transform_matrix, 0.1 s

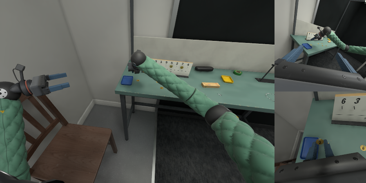R 861 218 94, 60 24 -76, 38 -93 1, 24. L 502 474 219, 71 -70 -7, -69 -71 12, 110. Camera 141 39 543, 73 16 -66, 23 -97 1
right matrix: 0.703 0.379 0.602 0.861 0.292 -0.925 0.242 0.218 0.648 0.006 -0.761 0.094; gripper: 0.024
left matrix: 0.131 -0.693 0.709 0.502 0.035 -0.712 -0.702 0.474 0.991 0.117 -0.069 0.219; gripper: 0.110

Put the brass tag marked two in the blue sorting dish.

right matrix: 0.718 0.414 0.559 0.848 0.327 -0.910 0.255 0.258 0.614 0.000 -0.789 0.077; gripper: 0.018
left matrix: 0.130 -0.693 0.709 0.502 0.034 -0.712 -0.702 0.474 0.991 0.116 -0.069 0.219
